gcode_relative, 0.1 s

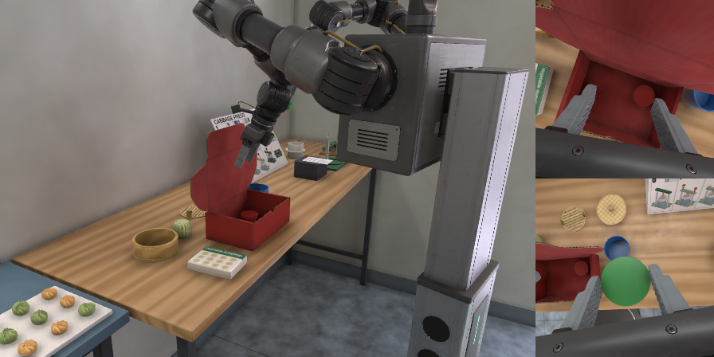R 543 -132 377, 39 16 -91, 39 -92 0, 56. L 478 126 226, 39 16 -91, 37 -93 0, 66. Base. Camera -358 938 549, 64 -70 -31, -73 -68 2

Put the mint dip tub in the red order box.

T1 G91 G1 X0.0 Y0.0 Z0.0 A0.0 B0.0 C0.0 S46.1
M100 (base) 0.0 0.0 0.4
